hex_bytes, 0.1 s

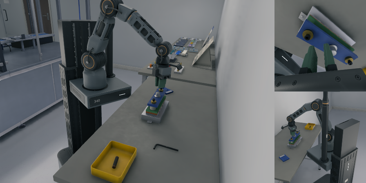R 144 376 937, 1 100 0, 46 -1 -89, 19. Base. Camera 520, 2 41 91, 100 -6 0

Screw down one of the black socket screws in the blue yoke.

82A7E9800800808550CD9800800800
